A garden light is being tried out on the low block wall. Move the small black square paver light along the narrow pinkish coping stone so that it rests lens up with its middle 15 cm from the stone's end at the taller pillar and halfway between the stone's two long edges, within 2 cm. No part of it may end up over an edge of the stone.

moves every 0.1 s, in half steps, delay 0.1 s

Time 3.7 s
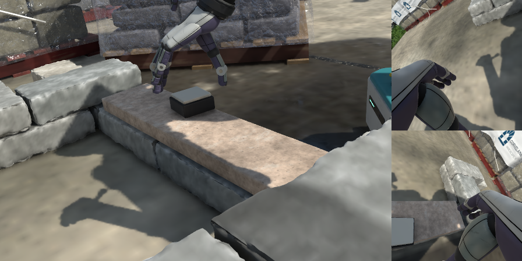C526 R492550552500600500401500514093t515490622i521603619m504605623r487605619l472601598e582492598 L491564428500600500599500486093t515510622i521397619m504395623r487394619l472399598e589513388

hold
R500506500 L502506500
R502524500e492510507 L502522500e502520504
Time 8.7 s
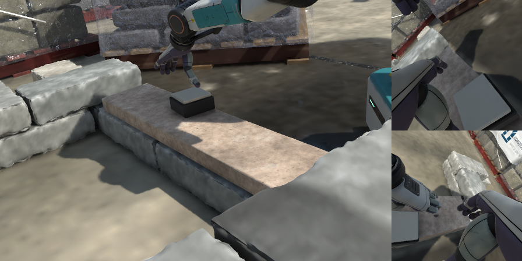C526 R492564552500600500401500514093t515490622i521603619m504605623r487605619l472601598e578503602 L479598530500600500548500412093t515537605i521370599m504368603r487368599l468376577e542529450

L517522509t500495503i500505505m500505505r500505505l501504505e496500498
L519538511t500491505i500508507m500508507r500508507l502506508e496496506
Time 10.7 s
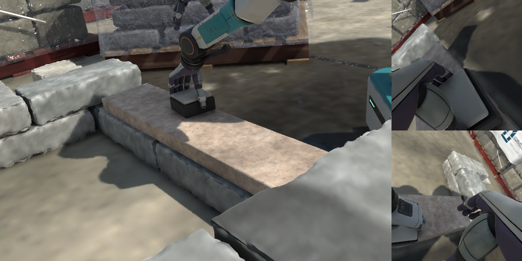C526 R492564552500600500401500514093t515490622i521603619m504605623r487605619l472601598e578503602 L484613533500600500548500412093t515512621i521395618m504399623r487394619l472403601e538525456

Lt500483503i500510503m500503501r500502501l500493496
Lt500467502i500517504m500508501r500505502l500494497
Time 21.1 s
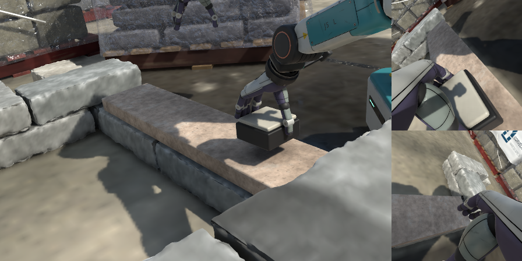C526 R492564552500600500401500514093t515490622i521603619m504605623r487605619l472601598e578503602 L529603456501600501561500421093t515510622i521398619m504401623r488398620l472400599e579516376

L543498436
L545504434500502500500t500458499r501501500l500501501
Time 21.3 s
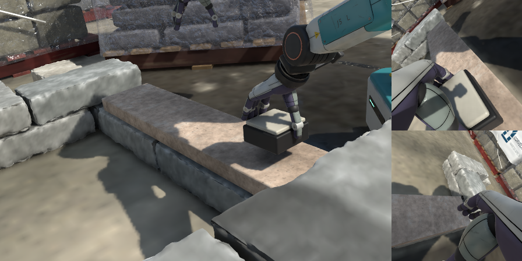C526 R492564552500600500401500514093t515490622i521603619m504605623r487605619l472601598e578503602 L533602450500600501560500420093t515510622i521398619m504401623r488399620l472399599e581512372

L540512441500504500500
L532524451
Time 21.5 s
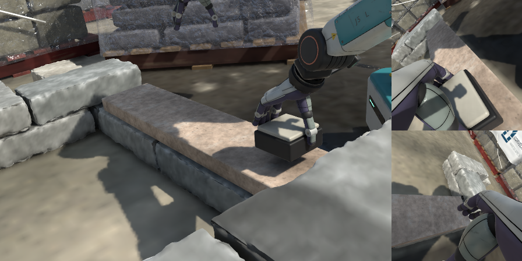C526 R492564552500600500401500514093t515490622i521603619m504605623r487605619l472601598e578503602 L538603443500600501560501420093t515510622i521398619m504401623r488398620l472400599e584507368

L523532464r500502501l500502501
L513532481
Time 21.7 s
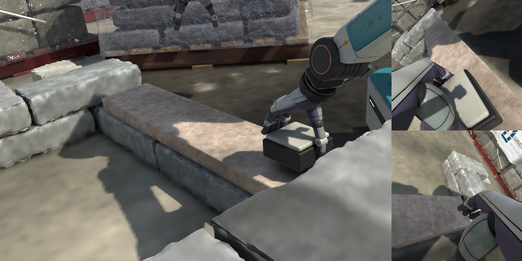C526 R492564552500600500401500514093t515490622i521603619m504605623r487605619l472601598e578503602 L541607438500600501559501419093t515510622i521397619m504401623r488398620l472400599e586504366

L507526491
L502518496t501458499m501515500l500498499
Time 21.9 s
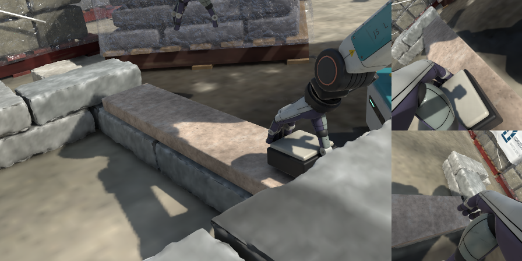C526 R492564552500600500401500514093t515490622i521603619m504605623r487605619l472601598e578503602 L542611436500600501559501419093t515509622i521397619m504400623r488397620l472402600e587505366

L500508498
hold
